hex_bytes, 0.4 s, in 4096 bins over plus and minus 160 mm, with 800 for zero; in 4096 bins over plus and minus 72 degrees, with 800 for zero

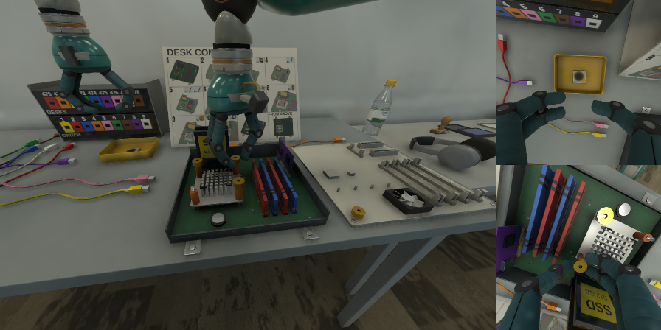R -22 165 289, 0 100 1, -83 1 -56, 19, tips 0 -19 146, 12 18 147, -12 17 147. L -337 110 408, -3 100 9, 98 1 20, 33, tips 0 26 130, 12 -24 131, -12 -25 131. Base. Head -8 33. Camera 236, 0 54 84, 100 0 0

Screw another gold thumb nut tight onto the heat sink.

7E68138007F97F52DEE1180084D7F78007C48018007B17F7800800800800800800BC6800800800800800800800800800800800800800800
